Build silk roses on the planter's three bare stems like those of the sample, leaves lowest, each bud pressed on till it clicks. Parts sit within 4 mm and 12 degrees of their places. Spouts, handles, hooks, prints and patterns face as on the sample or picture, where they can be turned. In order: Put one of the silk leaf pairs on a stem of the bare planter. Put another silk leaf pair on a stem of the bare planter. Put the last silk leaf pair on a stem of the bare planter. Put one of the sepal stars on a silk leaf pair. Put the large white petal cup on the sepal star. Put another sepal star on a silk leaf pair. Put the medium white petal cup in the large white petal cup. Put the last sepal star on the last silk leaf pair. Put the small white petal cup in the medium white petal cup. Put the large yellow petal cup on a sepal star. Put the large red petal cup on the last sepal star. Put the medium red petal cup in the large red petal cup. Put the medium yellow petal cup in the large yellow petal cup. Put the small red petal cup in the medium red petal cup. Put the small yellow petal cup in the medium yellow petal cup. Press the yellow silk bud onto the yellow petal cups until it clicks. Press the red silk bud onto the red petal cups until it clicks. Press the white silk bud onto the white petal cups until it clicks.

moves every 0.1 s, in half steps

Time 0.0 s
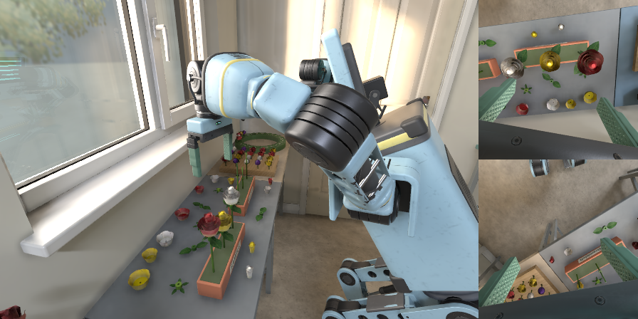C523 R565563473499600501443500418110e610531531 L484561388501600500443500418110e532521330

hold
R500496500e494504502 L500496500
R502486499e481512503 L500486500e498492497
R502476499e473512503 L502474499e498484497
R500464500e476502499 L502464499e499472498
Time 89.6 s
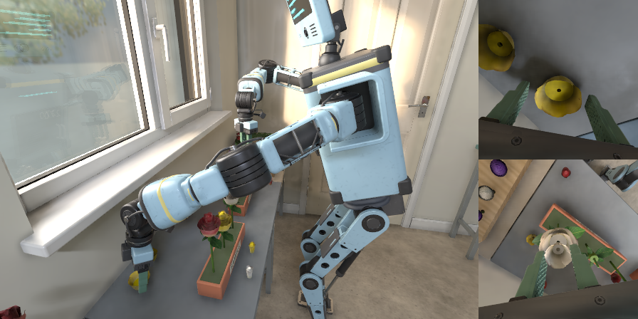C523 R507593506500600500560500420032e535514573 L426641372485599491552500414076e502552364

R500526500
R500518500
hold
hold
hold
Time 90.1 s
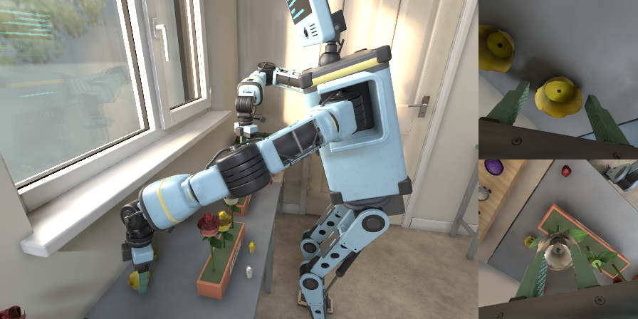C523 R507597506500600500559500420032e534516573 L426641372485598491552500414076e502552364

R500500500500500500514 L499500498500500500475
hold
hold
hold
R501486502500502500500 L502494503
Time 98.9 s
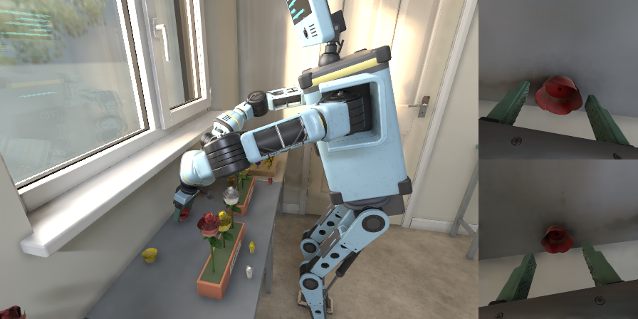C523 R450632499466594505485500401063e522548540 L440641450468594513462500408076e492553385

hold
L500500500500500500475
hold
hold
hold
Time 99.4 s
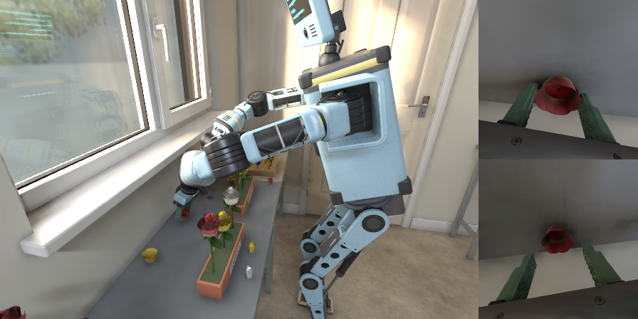C523 R450632499466594505485500401063e522548540 L440641450468594513462500408054e492553385

L502498499
L504482500500502500500
L510462501500506500500
L527438505500514500500e502460473
L542422507500522500500e504448465
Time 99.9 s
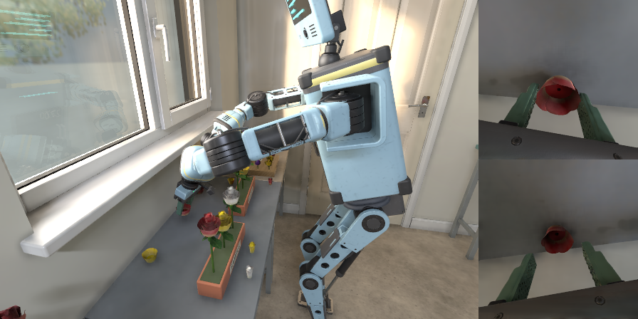C523 R450632499466594505485500401063e522548540 L443634450469594515457500410052e492548381

L553410509500528500500
L561410511499532498500
L563406514500534500500
L567408517500534500500
L571414519499536498500e511454479
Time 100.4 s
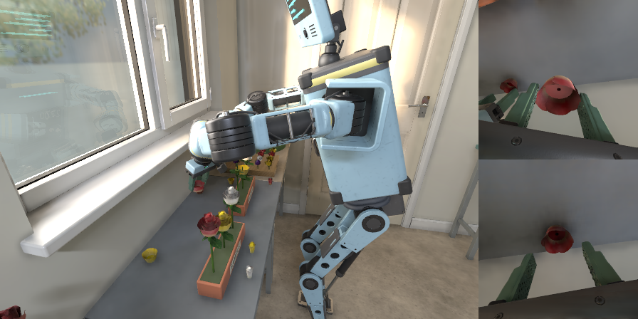C523 R450632499466594505485500401063e522548540 L459609453474594523433500426052e496536370

L573416522499536498500e509454485
L578420522500536500500e510460486
L583424523500536500500
L588434520499532498500
L588440520499528498500
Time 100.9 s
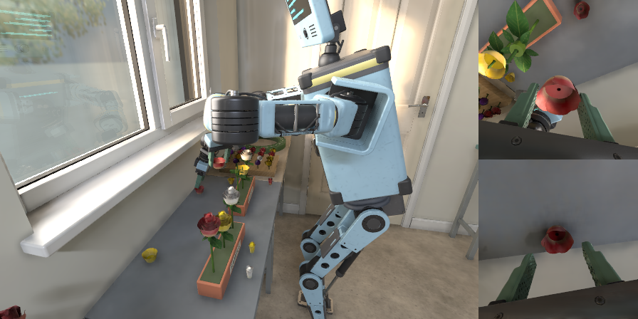C523 R450632499466594505485500401063e522548540 L481588459483594530412499452052e498525367

L573458515499522498500
L554472511502516499500
L529486505502508499500
L508496502
hold
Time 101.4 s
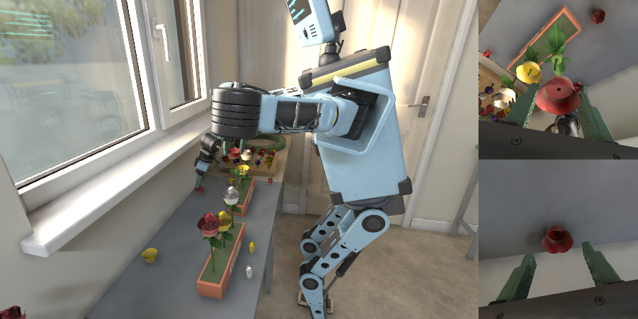C523 R450632499466594505485500401063e522548540 L493581461487594532407500463052e498522367

hold
hold
hold
R499520498 L511510498
R497540499 L518518495e502498499
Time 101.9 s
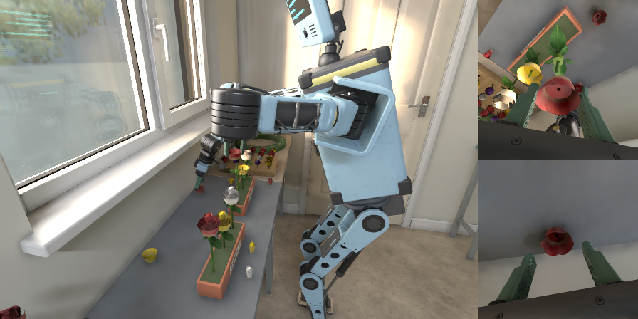C523 R449635499467594505485500401063e522549540 L495582461487594532407500463052e498522367

R499536498 L516520495e501502494
R498516501 L510516496
R500510500 L506520498
R500504500 L500520500
L500528500
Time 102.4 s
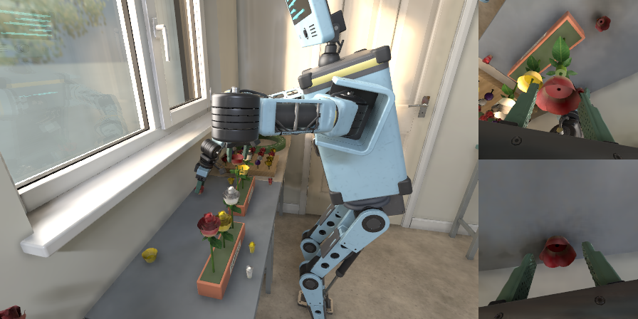C523 R449639499466594505485500401063e523553537 L496588460487594532407500463052e498524367

R500502500 L500532500
L500530500
L500522500
L500510500
hold
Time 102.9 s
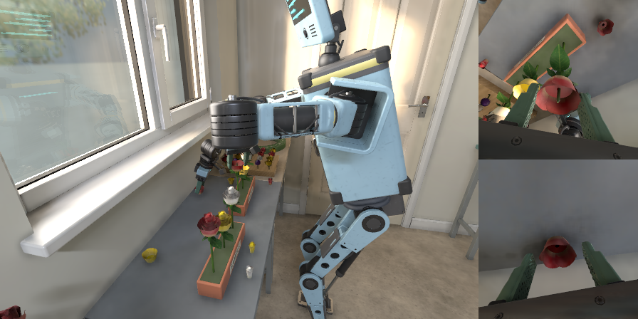C523 R449639499466594505485500401063e523554537 L496593460487594532407500463052e498528367

L500500500
hold
R500500500500500500476 L500500500500500500516
hold
hold
hold
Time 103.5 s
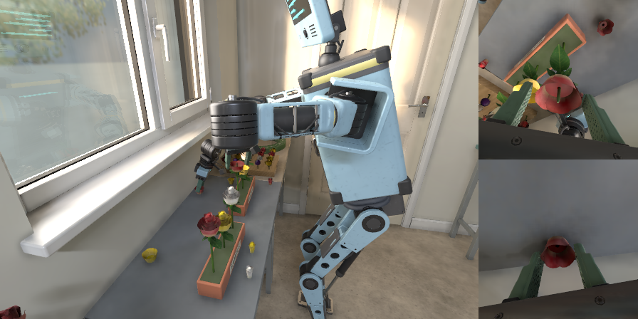C523 R449639499466594505485500401042e523554537 L496593460487594532407500463068e498528367

R500496500 L500498500
R503480498 L500484500
R508460495500500500496 L499468498
R520438487 L491470489
R537426479500498500500 L478480476500498500500
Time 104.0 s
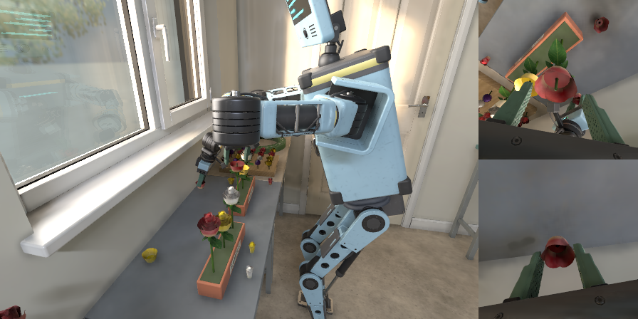C523 R452629497466594505485500401041e522547541 L495588459487594532407500463068e499526365

R545420474 L455488455500494500500e529492460
R548418472500498500500 L435494437500492500500
R551420468 L427500430500490500500
R555424468501498497500 L425510426498488501497
R552424467 L426516428498488501500
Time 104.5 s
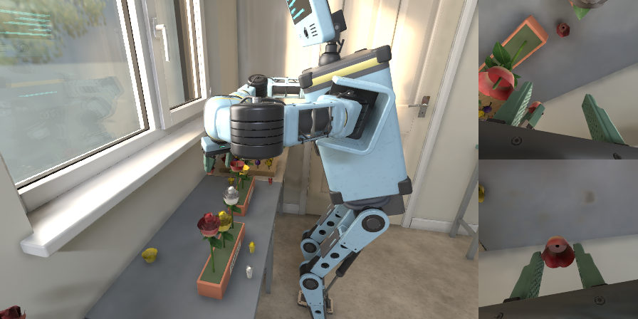C523 R467607488466594505487500401041e522530547 L477588441484594531411500455065e508527353

R554424466499498498500 L426524428500488500500
R558426464499496498500e506442498 L426532431500488500500
R559430463 L428540434498488501500e511510488
R562434456500498500500 L433552438498488501500
R563438453500498500500 L436556443499486503497
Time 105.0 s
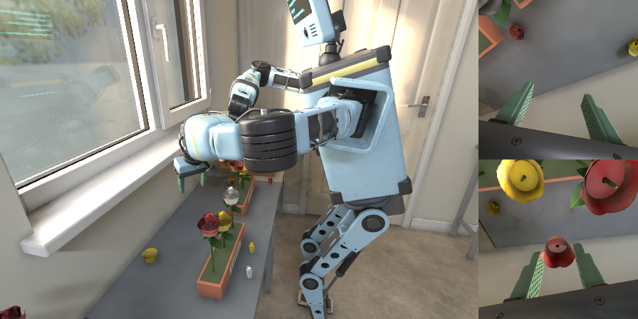C523 R483587478465594503490500401041e524515546 L457599424481594529416500445062e513531348

R566450451 L439568444500486500500
R566458451500498500500 L441570447500488500500
R553472460 L442570449498488501500
R538482474 L441568447498486501500
R520492487 L439562444500488500500e483518518
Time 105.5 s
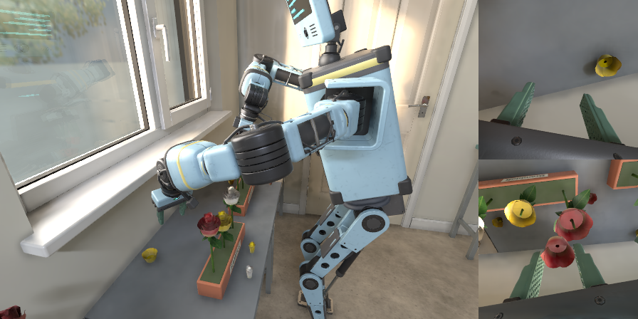C523 R497579467465594503491500400041e525507539 L441618409478594526424500435062e510538350

L437558441501488502500e479520523
L439556441499490503500
L446554449498492501500
L462546462500494500500
L474530478500494500500
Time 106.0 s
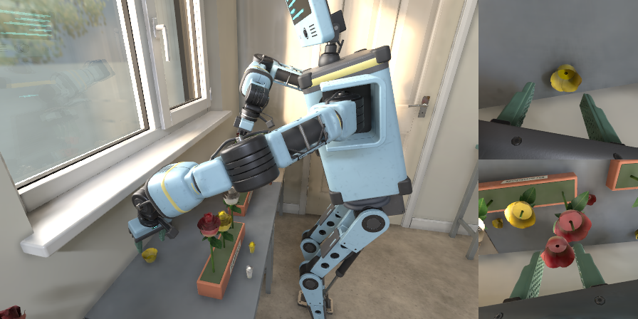C523 R497579467465594503491500400041e525507539 L427632396476594525429501429062e505545357

R500500500 L488516489
hold
hold
hold
R499506484 L498520501500508500500
R497512469 L498538501500514500500
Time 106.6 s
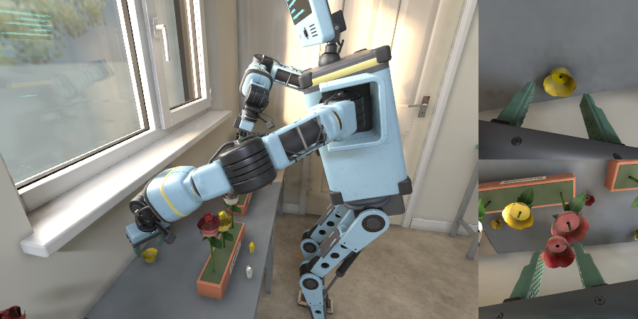C523 R497580465466594503491500400041e525508538 L426636395477594525427500432062e504548359

R497514469 L500536500500512500500
R498512478500498500500 L498518501
R499510487 L501508502
R499510491 L501504502
R500514496
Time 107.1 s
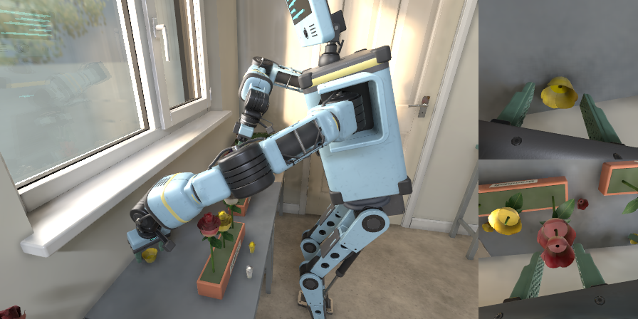C523 R496583460466594503492500400041e524510532 L426640395478594526425500434062e503551361

R499520498
R500524500
R501526502
R500522500
R500516500
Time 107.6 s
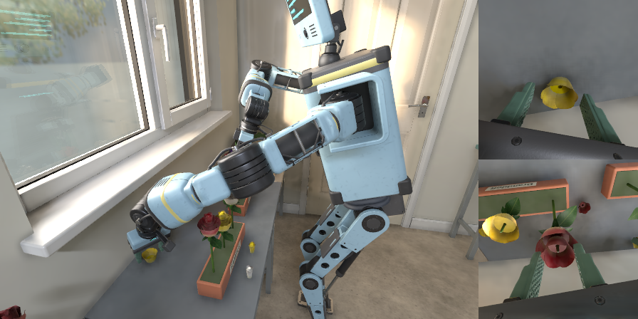C523 R496589460466594503492500400041e523514531 L426640395478594526425500434062e503552361

R500508500
hold
hold
R500500500500500500515 L500502500500500500477
hold
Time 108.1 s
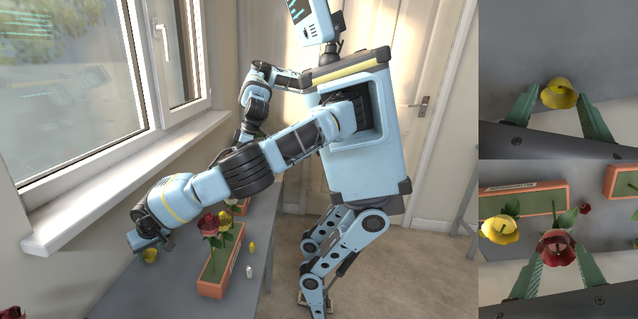C523 R496590460466594503491500400051e522514531 L426640395478594526425500434046e503552361

hold
hold
L500500500500500500494
hold
R500498500 L500498500
R499488503 L501486502
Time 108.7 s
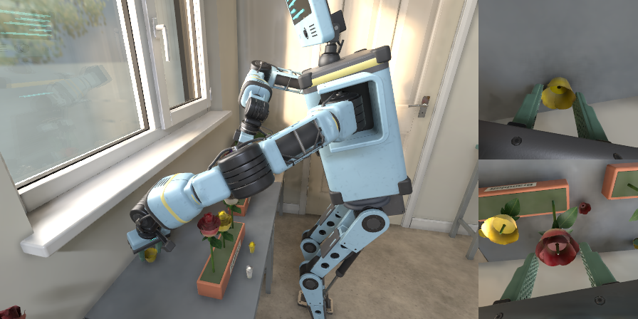C523 R496589460466594503492500400056e522514531 L426640395478594526425500434041e503552362

R498478508 L507472507
R496478528501500497500 L520460525e509466480
R494484554500500496500 L536454546e511458476
R490486577498496494500 L547448563e513460475
R487486591499492491496 L554448570500498500500e511466479
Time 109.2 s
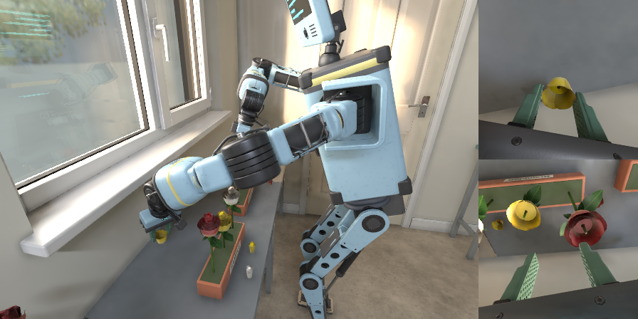C523 R495584474469595502494500400056e524511543 L435628406477594525425500434041e505543356

R485484597501488490500 L552446576500492500500e505468490
R486486598501488490495 L553446577502490499500e502472496
R486488598501488490500 L552448578502488499500e497476502
R486490598501488490500 L552452578502486499500e489480512
R486490598501486490500 L549452582502484499500
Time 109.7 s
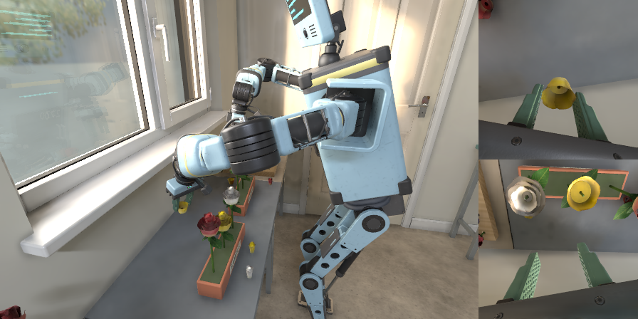C523 R491581500478597499506500400051e532511568 L449614427474594523433500426041e505536355

R486488598502486492500 L549450585502484499500
R485496597500488493500e541504562 L551456584499484498500
R487500591501492494500e540506555 L551456584500484500500
R491502572501494497500e530508540 L551456584502484499500
R495506548 L551458581501484497500
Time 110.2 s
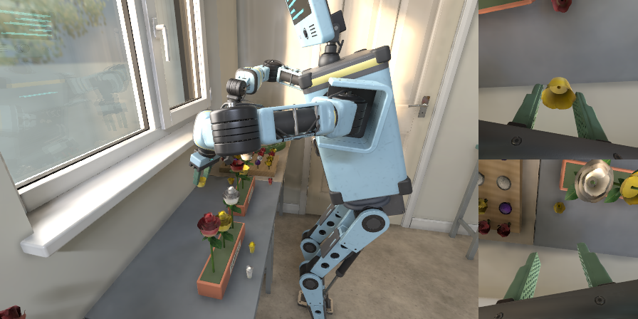C523 R488580523483598497515499401051e543513584 L463601450471594519445500417041e498531366

R494500525 L551456581502484499500e467474568
L555460579500484500500e468472572
L561460578500486500500e471474575
L567464573502486499500e476476579
L578466564502486499500
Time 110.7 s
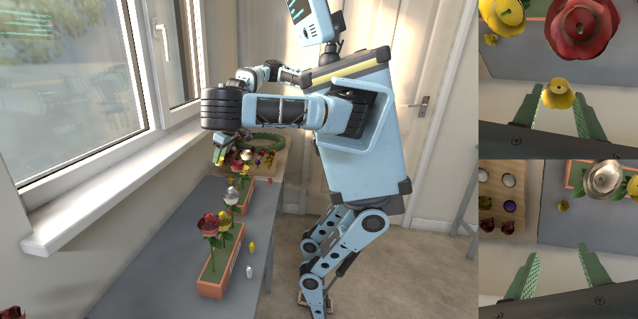C523 R488580525483598497515500401051e545514586 L480590471469594515457500410041e490524385

L587480552501486497500
L590498545500488500500
R500500500 L585516541500492500500
L560522535
L536518527
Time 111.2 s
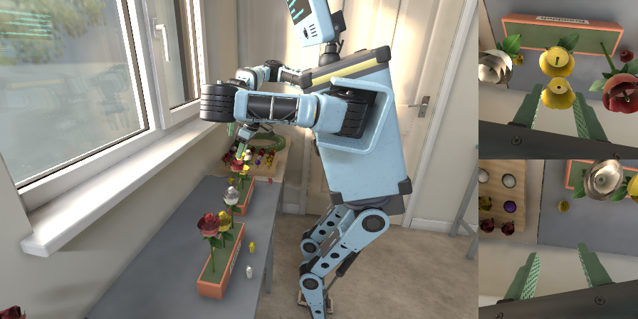C523 R488580525483598497514500401051e545514586 L500592482468594512464500407041e487524405

L516512514e500502526
hold
L500500500
hold
L500504500
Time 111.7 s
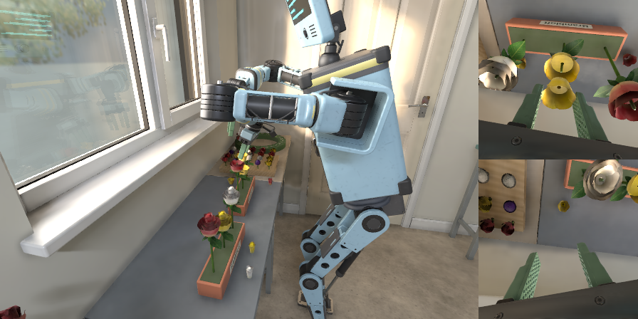C523 R488580525482598497514500401051e545514586 L501593483468594512464500407041e487524408

L500522500
L499540498
L499538498
L500530500
L500524500
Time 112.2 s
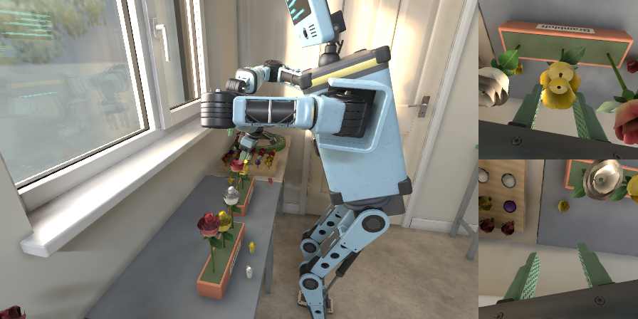C523 R488580525483598497514500401051e545514586 L501601483468594512464500407041e486530409

L502526499
L500522500
L500516500
L500508500
hold
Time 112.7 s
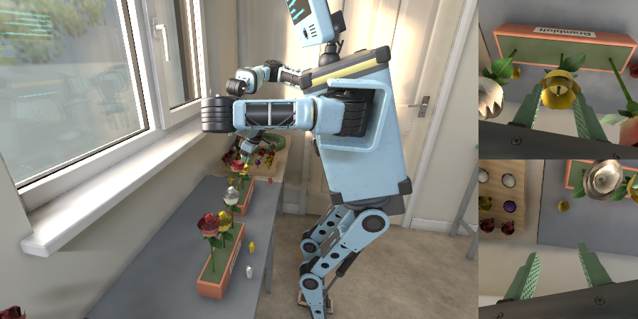C523 R488580525482598497514500401051e545514586 L501605482468594512464500407041e486533409

hold
hold
L500502500500498500515
hold
L500500500500500500500
hold
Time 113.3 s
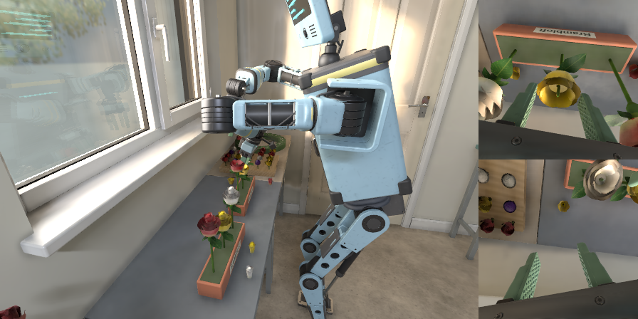C523 R488580525483598497514500401051e545514586 L501605482468594512464500407056e486533410

R499512498501500497500 L498486501e500484500
R497536495501498497500 L495466503499500498500e501470497
R496566493501494494500 L478452502498502494500
R493590493502490492500 L455450500496506490500
R491606489503488489500 L436464484495508489497
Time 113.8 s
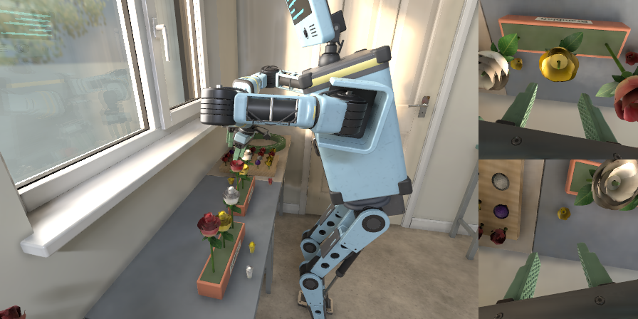C523 R486596524488599498520500402051e540521583 L495595483473596511461500408056e487527406

R493610488503486486500 L422484462494512487500
R494606487504484488500e469556465 L422510443492514484500
R499604487504484491500e472554463 L427530430491516482500
R503596486502486492500e479552466 L438546423489516483500
R505578490501488494500 L447558423490516485500
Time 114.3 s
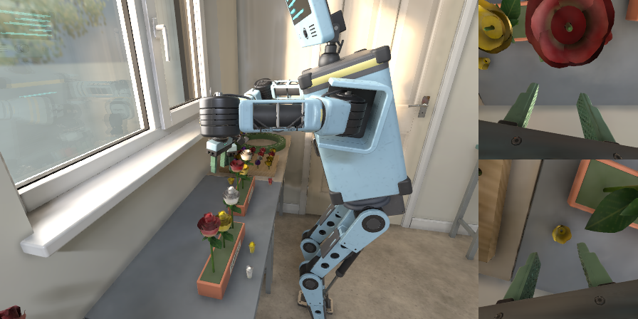C523 R486624520499600499533500406051e532536574 L476602466490599506449500414053e489529389

R506562491502492496500 L457570423490518485497
R505548492502494499500 L468576426489518486500
R504530495 L483582432492514491500e508530476
L505588440495512496500
L526580448497508499500
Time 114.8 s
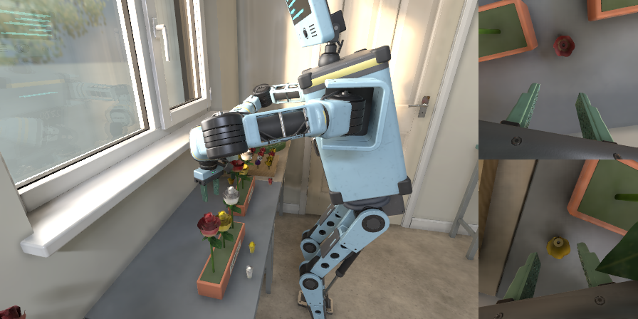C523 R487633519500600500536500407051e531543570 L471624447500600500438500421050e491539380

L545568460
L548548472
R500500500 L545532481
L529516489
hold
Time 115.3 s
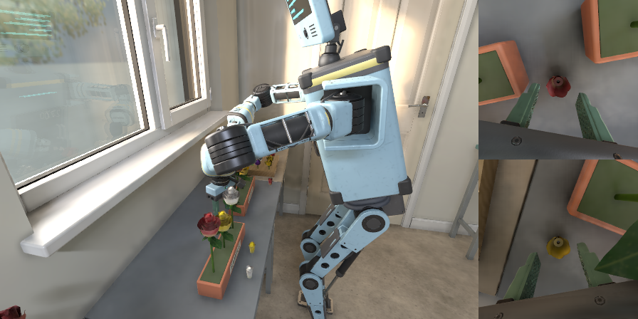C523 R487633519500600500536500407051e531543570 L481634441499600500438499422050e495545374

L503502501
L501500502
hold
L500508500502506499500
L500526500500512500500e496506509
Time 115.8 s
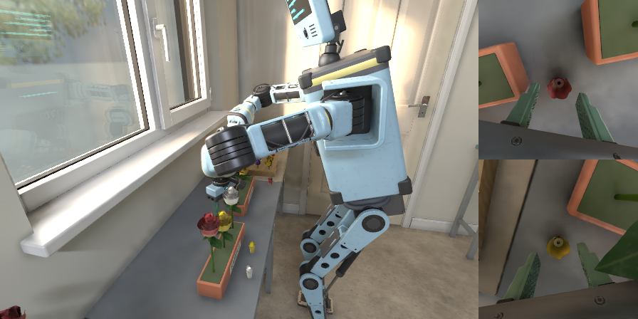C523 R487633519500600500536500407051e531543570 L482635441500600500436500424050e495545373

L502534499500512500500
L500524500
R500500500 L500514500500502500500
L500508500
L500504500
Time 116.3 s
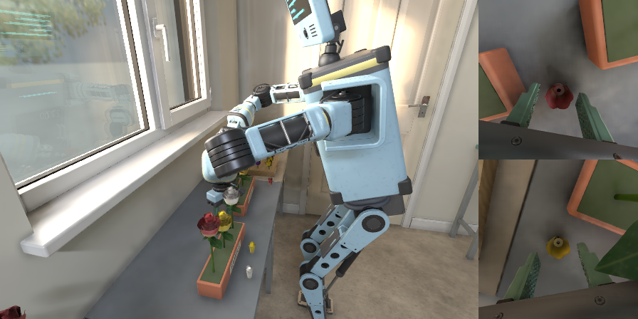C523 R487633519500600500536500407051e531543570 L482640441500600500432500426050e494547375

hold
L500500500500500500480
hold
hold
hold
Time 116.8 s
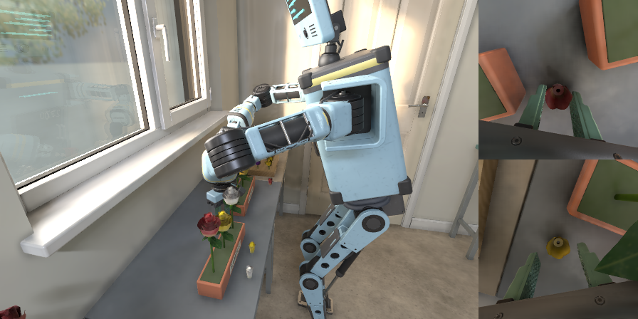C523 R487633519500600500536500407051e531543570 L482640441500600500432500426032e494547375

L500500500500500500496
hold
L498498501
L497488502
L490478504500498500500
L469472510500492500500
L445470518500488500500
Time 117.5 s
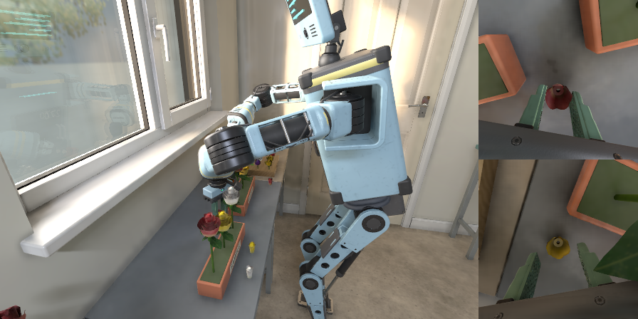C523 R487633519500600500536500407051e531543570 L477635443500600500435500424032e494546376

L436452526500482500500
L438432525500478500500e485466526
L457412522500476500500e491454515
L482402516500474500500e497452502
L506398510500474500500e502452492
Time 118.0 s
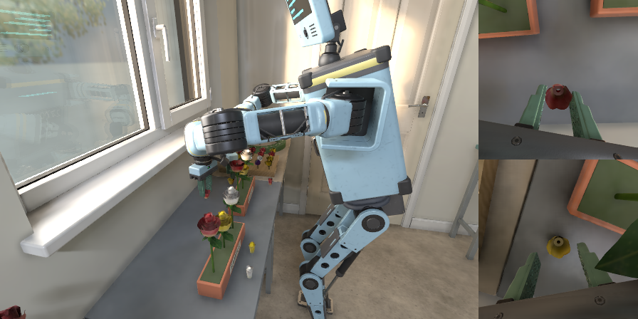C523 R487633519500600500536500407051e531543570 L466614449500600500453500412032e491536380

L523400507500474500500e505454485
L536402505500476500500e508454483
L548408505499478498500e509456485
L558414506499484498500e510458489
L566424511499492498500e509460492
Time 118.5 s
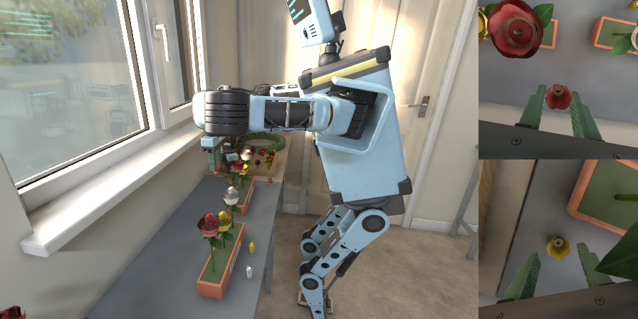C523 R487633519500600500536500407051e531543570 L479589450500600500471500404032e494524376

L574436520500496500500e505462504
L576452528
L565474528
L547492525501500497500
L525500513
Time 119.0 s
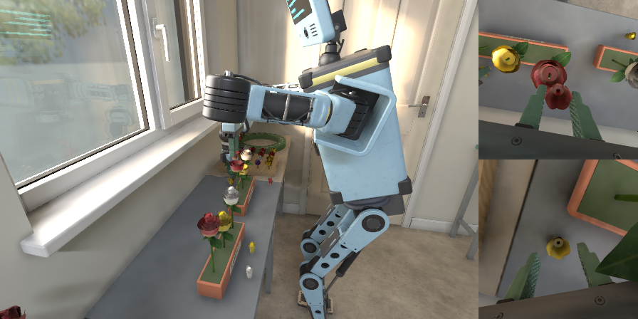C523 R487633519500600500536500407051e531543570 L495580456500600500472500404032e493517380

hold
L500500500
hold
R500502500 L499502503
R500518500 L502510511
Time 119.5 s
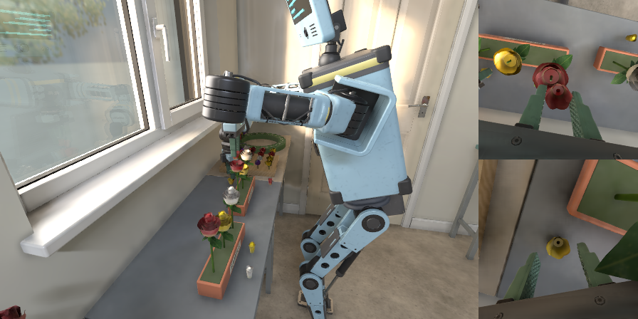C523 R487633519500600500536500407051e531543570 L495580457500600500472500404032e493518380

R500532500 L506518517
R500530500 L505520516
R498518501 L502516511
R500512500 L502518503
L500520500
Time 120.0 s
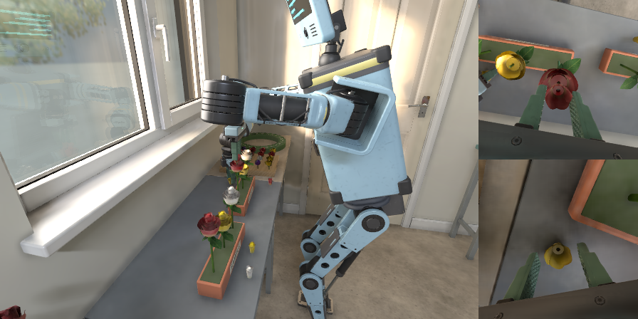C523 R487639519500600500536500407051e531547569 L496586460500600500472500404032e491520384

R500502500 L500526500
L500528500
L500518500
hold
hold
